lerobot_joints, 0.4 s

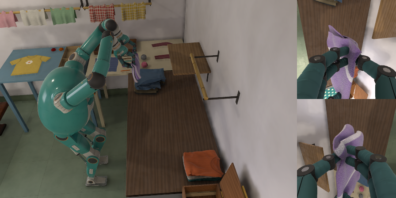R joints 141 50 -70 91 100 -103 -107, 468 -41 1286, 50 -2 -87, -87 -3 -50, 6, tips 0 -18 144, 12 6 147, -12 4 146. L joints 137 58 -67 95 -79 102 70, 475 91 1289, 48 -2 -88, 88 2 48, 3, tips 0 18 146, 12 -2 147, -12 -2 146. Torso joints 451. Base. Camera 543 -1363 2170, 1 74 -67, 100 -6 -5
{"right_j1.pos": 141.3, "right_j2.pos": 49.6, "right_j3.pos": -70.1, "right_j4.pos": 91.3, "right_j5.pos": 99.5, "right_j6.pos": -102.8, "right_j7.pos": -107.3, "right_grip.pos": 5, "right_thumb_x.pos": 0.0, "right_thumb_y.pos": -17.6, "right_thumb_z.pos": 144.5, "right_index_x.pos": 11.5, "right_index_y.pos": 6.2, "right_index_z.pos": 147.0, "right_middle_x.pos": -11.5, "right_middle_y.pos": 4.2, "right_middle_z.pos": 145.6, "left_j1.pos": 137.2, "left_j2.pos": 58.2, "left_j3.pos": -66.6, "left_j4.pos": 94.6, "left_j5.pos": -79.5, "left_j6.pos": 102.5, "left_j7.pos": 70.2, "left_grip.pos": 3, "left_thumb_x.pos": 0.0, "left_thumb_y.pos": 18.1, "left_thumb_z.pos": 145.7, "left_index_x.pos": 11.5, "left_index_y.pos": -2.2, "left_index_z.pos": 146.5, "left_middle_x.pos": -11.5, "left_middle_y.pos": -2.0, "left_middle_z.pos": 146.0, "t1.pos": 450.5, "forward.pos": 0.0, "left.pos": 0.0, "turn_left.pos": 0.0}

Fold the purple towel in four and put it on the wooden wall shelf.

{"right_j1.pos": 141.3, "right_j2.pos": 49.3, "right_j3.pos": -70.2, "right_j4.pos": 91.0, "right_j5.pos": 99.3, "right_j6.pos": -102.7, "right_j7.pos": -107.4, "right_grip.pos": 0, "right_thumb_x.pos": 0.0, "right_thumb_y.pos": -1.9, "right_thumb_z.pos": 138.0, "right_index_x.pos": 11.5, "right_index_y.pos": -7.3, "right_index_z.pos": 140.6, "right_middle_x.pos": -11.5, "right_middle_y.pos": -6.0, "right_middle_z.pos": 140.6, "left_j1.pos": 137.0, "left_j2.pos": 58.4, "left_j3.pos": -66.7, "left_j4.pos": 94.5, "left_j5.pos": -79.6, "left_j6.pos": 102.4, "left_j7.pos": 70.0, "left_grip.pos": 0, "left_thumb_x.pos": 0.0, "left_thumb_y.pos": -1.0, "left_thumb_z.pos": 137.5, "left_index_x.pos": 11.5, "left_index_y.pos": 11.3, "left_index_z.pos": 139.3, "left_middle_x.pos": -11.5, "left_middle_y.pos": 9.6, "left_middle_z.pos": 140.2, "t1.pos": 450.5, "forward.pos": -19.6, "left.pos": -29.4, "turn_left.pos": 0.0}
